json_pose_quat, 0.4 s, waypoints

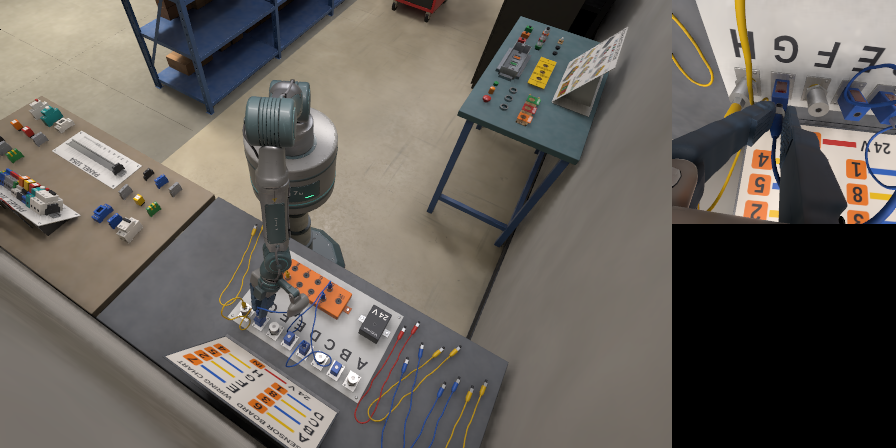R 565 -206 90, 25 -30 -92, 83 56 5, 12. Base. Camera 1019 -147 1254, -52 18 -84, 25 97 5
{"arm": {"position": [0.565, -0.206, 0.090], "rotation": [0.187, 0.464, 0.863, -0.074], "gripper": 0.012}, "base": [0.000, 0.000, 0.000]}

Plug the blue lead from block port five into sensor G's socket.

{"arm": {"position": [0.565, -0.206, 0.084], "gripper": 0.000}}
